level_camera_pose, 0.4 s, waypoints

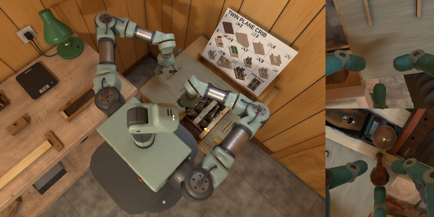R 134 1037 444, 0 100 0, -73 0 -68, 38, tips 0 -27 146, 23 13 146, -23 14 146. L 16 1003 655, 0 100 0, 91 0 -41, 40, tips 0 28 133, 24 -14 132, -24 -14 133. Base. Camera 1153, 0 92 39, 100 0 0
R534759361500600500427500432038t500500500i500500500m500500500 L504751414500600500591500459040t500500500i500500500m500500500 B500500500

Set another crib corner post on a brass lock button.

R534755361500600500427500432040i501501500m498501500 Lm501501500
